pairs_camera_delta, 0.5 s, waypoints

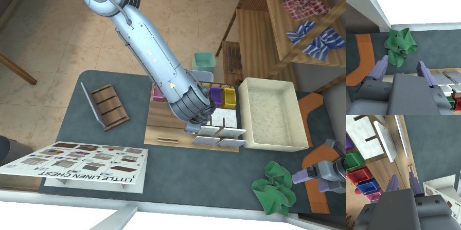R 68 48 661, -6 38 92, -19 90 -38, 32. L 469 234 560, -14 58 80, -95 -30 5, 80. Base. Camera 796, 7 -38 -92

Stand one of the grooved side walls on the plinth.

R: position x=+87 y=+39 z=+10 rotation rx=+0.5 ry=-2.6 rz=-6.1 | L: position x=+0 y=+0 z=+0 grip=+1 | base forward=+0 left=+0 turn_left=+0.0
